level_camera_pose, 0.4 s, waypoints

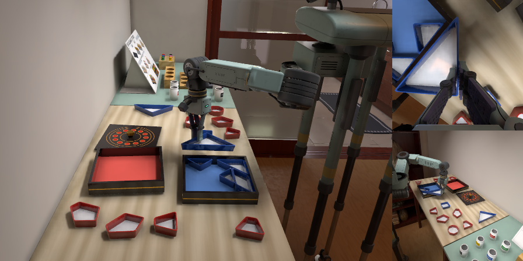R 31 543 1102, 6 100 -7, -73 9 68, 2. Base. Camera 621, 2 43 90, 100 -4 0
R508636525506600493427509568002 B500500500

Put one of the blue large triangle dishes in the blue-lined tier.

R514632487506600494427509567000
